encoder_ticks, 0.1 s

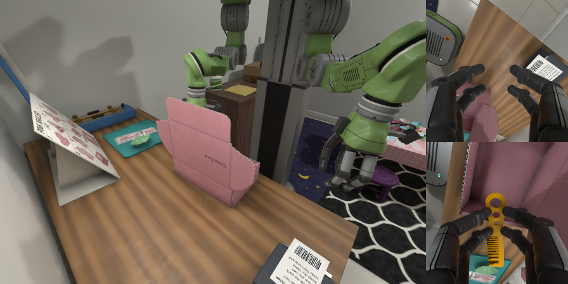R joints -24 -12 93 22 38 -119 40, 532 -11 917, 11 1 -99, 90 42 10, 15, tips 18 -15 146, 18 16 146, -18 13 146, -18 -14 146. L joints 35 1 86 27 69 -149 -120, 505 442 988, 7 -10 -99, 85 52 1, 37, tips 18 26 146, 18 -27 146, -18 -27 147, -18 26 146. Torso joints 707. Base. Camera 929 478 1287, -60 -60 -54, -70 71 -1
1772,1908,3112,2300,2482,696,2498,15,18,-15,146,18,16,146,-18,13,146,-18,-14,146,2445,2064,3027,2352,2829,356,688,37,18,26,146,18,-27,146,-18,-27,147,-18,26,146,707,0,0,2048

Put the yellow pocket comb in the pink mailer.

1733,1952,3092,2267,2471,707,2576,0,18,-9,143,18,6,142,-18,1,141,-18,-1,141,2445,2064,3027,2352,2830,356,688,37,18,26,146,18,-27,146,-18,-27,147,-18,26,146,707,0,0,2048
